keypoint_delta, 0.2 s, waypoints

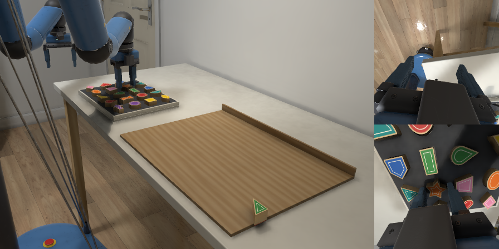R -222 416 1311, 0 100 0, -82 0 -58, 46. L -518 394 1493, 0 100 0, 97 0 23, 94. Base. Camera 462, 1 41 91, 100 -2 0

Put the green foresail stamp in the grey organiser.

R504482493499500499499500500 L500500500 B500500500
